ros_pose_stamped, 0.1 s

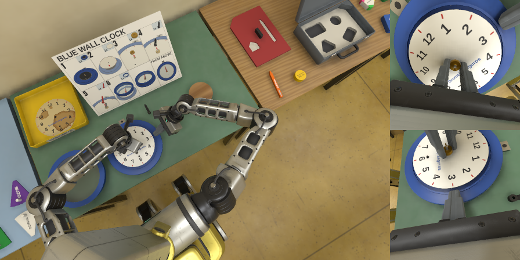R 384 -173 29, 6 71 -70, 100 -7 1, 0. L 393 -61 38, 0 0 -100, -88 -47 0, 21. Base. Camera 114 -180 961, 19 -14 -97, -58 -81 0
right_pose: {position: {x: 0.3838, y: -0.1726, z: 0.0294}, orientation: {x: -0.674, y: -0.629, z: -0.287, w: 0.262}}
right_gripper: {position: 0.0000}
left_pose: {position: {x: 0.3927, y: -0.0615, z: 0.0375}, orientation: {x: 0.856, y: -0.517, z: 0.001, w: 0.001}}
left_gripper: {position: 0.0207}
base: {forward: 0.0000, left: 0.0000, turn_left: 0.000}

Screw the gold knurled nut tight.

right_pose: {position: {x: 0.3829, y: -0.1735, z: 0.0226}, orientation: {x: -0.676, y: -0.629, z: -0.280, w: 0.260}}
left_pose: {position: {x: 0.3934, y: -0.0623, z: 0.0366}, orientation: {x: 0.712, y: -0.702, z: 0.001, w: -0.003}}
left_gripper: {position: 0.0000}
base: {forward: 0.0000, left: -0.0001, turn_left: 0.000}
